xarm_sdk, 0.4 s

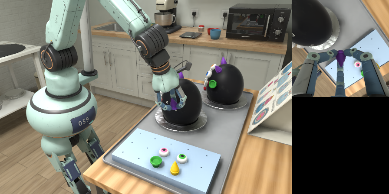R 519 48 169, 15 31 -94, 43 -88 -22, 20, tips 0 -17 145, 16 9 145, -16 9 146. Base. Camera 826 -562 561, -51 72 -47, 83 56 -4
arm.set_servo_cartesian([518.8, 47.6, 169.1, -166.9, -15.1, 22.7])
arm.set_gripper_position(120)
arm.move_thumb(0.0, -16.9, 145.1)
arm.move_index(15.9, 9.4, 145.2)
arm.move_middle(-16.3, 9.3, 145.8)
base.move(0.0, 0.0, 0.0)

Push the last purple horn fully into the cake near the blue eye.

arm.set_servo_cartesian([451.0, 89.8, 217.9, -155.8, -25.5, 18.8])
arm.set_gripper_position(33)
arm.move_thumb(0.0, 7.7, 129.3)
arm.move_index(-15.9, -8.7, 120.4)
arm.move_middle(16.7, -10.7, 119.8)
